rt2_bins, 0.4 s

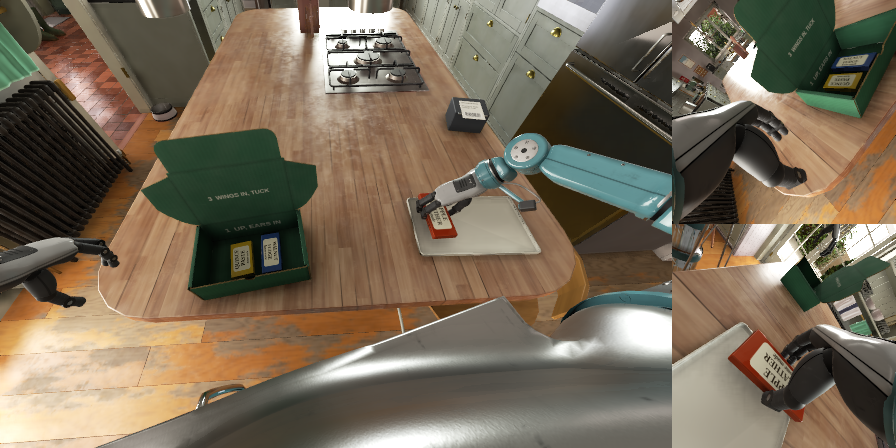R 385 -392 978, 17 -4 -98, 23 97 0, 55, tips 16 11 124, 21 81 125, 4 82 125. L 399 342 1058, 0 0 -100, -87 50 0, 60, tips 15 -9 124, 21 -84 125, 4 -84 126. Base. Head -18 55. Camera 102 -23 1475, 55 -18 -82, -31 -95 0

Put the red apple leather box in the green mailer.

0 129 166 173 127 129 83 147 128 128 128 128 128 128 128 128 128 128 128 128 128 128 128 95 128 128 128 128 128 128 128 128 128 128 128 128 128 128
